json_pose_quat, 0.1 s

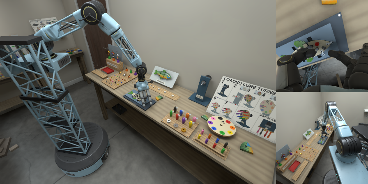R 111 -738 54, -1 -1 -100, -88 -48 1, 36, tips 0 -31 158, 30 124 157, 0 28 160, -30 125 157. Base. Camera -779 -884 773, 79 16 -59, 17 -98 -4
{"arm": {"position": [0.111, -0.738, 0.054], "rotation": [0.004, 0.861, -0.508, -0.001], "gripper": 0.036, "thumb": [0.000, -0.031, 0.158], "index": [0.030, 0.124, 0.157], "middle": [0.000, 0.028, 0.160], "ring": [-0.030, 0.125, 0.157]}, "base": [0.000, 0.000, 0.000]}

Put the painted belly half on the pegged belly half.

{"arm": {"position": [0.111, -0.737, 0.056], "rotation": [-0.001, 0.941, -0.339, -0.001], "thumb": [0.000, -0.031, 0.159], "index": [0.030, 0.124, 0.158]}}
